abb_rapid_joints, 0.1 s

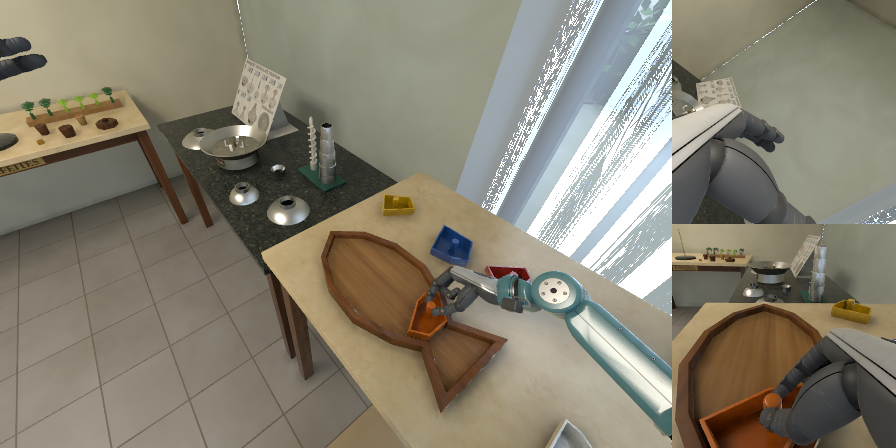R joints 36 33 -43 79 86 -49 -4, 496 -117 57, -26 57 -78, 90 44 2, 5, tips 16 32 124, 16 59 125, 7 45 63. L joints -1 43 62 131 94 -61 88, 365 400 529, 54 -83 17, -84 -53 9, 96, tips 15 12 123, 21 -106 124, 4 -106 125. Torso joints 388. Base. Camera 124 17 610, 71 15 -69, 20 -98 0
T_ROB_R: MoveAbsJ [36.2,33.5,-43.1,78.6,86.0,-48.6,-3.5], vmax, fine, tool0;
T_ROB_R: g_MoveTo 5.3;
T_ROB_R: Set_thumb [16.3,31.7,123.9];
T_ROB_R: Set_index [15.7,59.2,125.1];
T_ROB_R: Set_middle [6.6,44.9,62.9];
T_ROB_L: MoveAbsJ [-1.2,43.4,61.6,130.8,93.8,-61.4,88.2], vmax, fine, tool0;
T_ROB_L: g_MoveTo 96.0;
T_ROB_L: Set_thumb [15.1,11.9,123.1];
T_ROB_L: Set_index [21.2,-105.6,124.3];
T_ROB_L: Set_middle [4.1,-106.1,125.3];
Set_torso [388.3];
Set_base [0.0,0.0,0.0];

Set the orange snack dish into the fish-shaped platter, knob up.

T_ROB_R: MoveAbsJ [36.1,33.6,-43.1,79.0,85.9,-48.6,-3.3], vmax, fine, tool0;
T_ROB_R: Set_thumb [16.3,30.8,123.9];
T_ROB_R: Set_index [15.7,60.2,125.1];
T_ROB_R: Set_middle [6.5,44.9,62.9];
Set_base [-0.3,0.0,0.0];
